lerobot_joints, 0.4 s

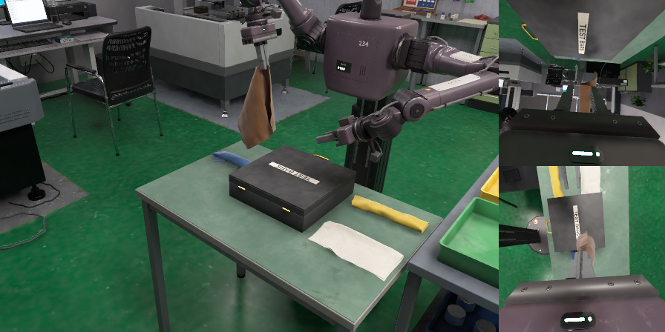R joints 147 23 -128 86 -66 59 -116, 513 -100 440, 0 26 -97, 100 0 0, 2. L joints 101 66 -111 103 -29 47 59, 495 129 259, -1 -88 -47, 100 -1 0, 32. Torso joints 709. Base. Camera 1509 734 797, -65 -58 -48, -67 74 1
{"right_j1.pos": 146.7, "right_j2.pos": 23.0, "right_j3.pos": -127.9, "right_j4.pos": 85.7, "right_j5.pos": -66.0, "right_j6.pos": 59.4, "right_j7.pos": -116.0, "right_grip.pos": 2, "left_j1.pos": 100.8, "left_j2.pos": 66.1, "left_j3.pos": -111.2, "left_j4.pos": 103.1, "left_j5.pos": -29.0, "left_j6.pos": 46.6, "left_j7.pos": 58.6, "left_grip.pos": 29, "t1.pos": 709.1, "forward.pos": 0.0, "left.pos": 0.0, "turn_left.pos": 0.0}

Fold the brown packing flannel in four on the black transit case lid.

{"right_j1.pos": 146.7, "right_j2.pos": 22.9, "right_j3.pos": -128.0, "right_j4.pos": 85.7, "right_j5.pos": -66.0, "right_j6.pos": 59.5, "right_j7.pos": -116.0, "right_grip.pos": 0, "left_j1.pos": 100.8, "left_j2.pos": 66.1, "left_j3.pos": -111.2, "left_j4.pos": 103.1, "left_j5.pos": -29.0, "left_j6.pos": 46.6, "left_j7.pos": 58.6, "left_grip.pos": 29, "t1.pos": 709.1, "forward.pos": 0.2, "left.pos": -0.1, "turn_left.pos": 0.0}
